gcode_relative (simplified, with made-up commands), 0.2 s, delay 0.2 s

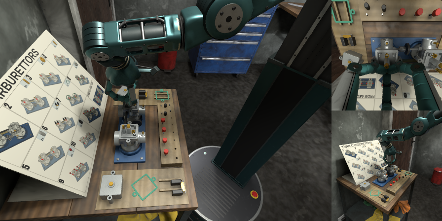R 424 -346 103, 0 0 -100, 93 36 0, 1, tips 0 -9 135, 8 5 135, -8 5 135. Base. Camera 656 40 520, -52 -46 -72, -72 69 8

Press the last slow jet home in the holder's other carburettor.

G91 G1 X0.0 Y0.0 Z0.0 A0.0 B0.0 C0.0 S6.8
M100 (thumb) 0.0 -2.6 0.6
M100 (index) 2.6 1.4 0.1
M100 (middle) -2.5 1.3 0.3
